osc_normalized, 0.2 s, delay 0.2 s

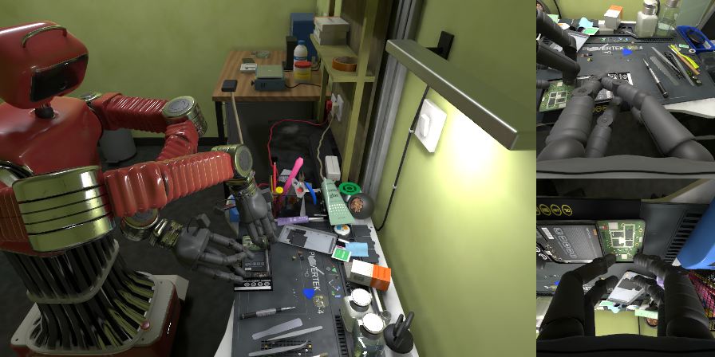R 648 -128 35, 32 2 -95, -8 100 -1, 22, tips 19 -20 147, 18 18 146, -18 20 147, -18 -20 147. L 585 -248 50, 86 -15 -49, -15 -99 5, 0, tips 18 -26 137, 18 -33 157, -18 -10 156, -18 9 156. Camera 652 -708 618, 0 82 -57, 100 0 0

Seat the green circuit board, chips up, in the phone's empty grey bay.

[0.004, -0.008, 0.002, 0.000, 0.000, 0.000, 0.53, 0.000, 0.000, 0.000, 0.000, 0.000, 0.000, 0.000, 0.000, 0.000, 0.000, 0.000, 0.000, 0.000, 0.000, 0.000, 0.000, 0.000, 0.000, 1.00, 0.000, 0.000, 0.000, 0.000, 0.000, 0.000, 0.000, 0.019, -0.003, 0.000, 0.000, 0.000]
